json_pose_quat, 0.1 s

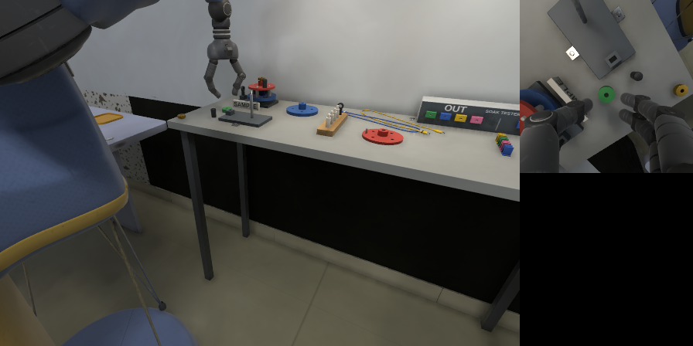R 686 188 929, -1 0 -100, -90 43 1, 45, tips 0 -34 177, 15 33 178, -15 33 178. Base. Camera 34 -637 1152, 62 62 -48, 70 -71 -2
{"arm": {"position": [0.686, 0.188, 0.929], "rotation": [0.002, 0.534, -0.846, -0.002], "gripper": 0.045, "thumb": [0.000, -0.034, 0.177], "index": [0.015, 0.033, 0.178], "middle": [-0.015, 0.033, 0.178]}, "base": [0.000, 0.000, 0.000]}

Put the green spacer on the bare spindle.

{"arm": {"position": [0.687, 0.188, 0.906], "rotation": [0.002, 0.534, -0.845, -0.002]}}
